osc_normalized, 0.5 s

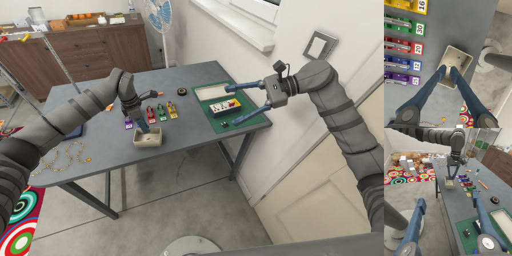R 507 -188 257, 14 88 -46, 96 -1 28, 124. L 593 156 70, 2 -11 -99, -97 -26 1, 10. Camera 98 -8 624, 65 -7 -75, -10 -100 0

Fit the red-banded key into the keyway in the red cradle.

[0.000, 0.000, 0.000, 0.000, 0.000, 0.000, -1.00, -0.019, -0.012, -0.266, 0.111, 0.020, 0.122, 0.84]
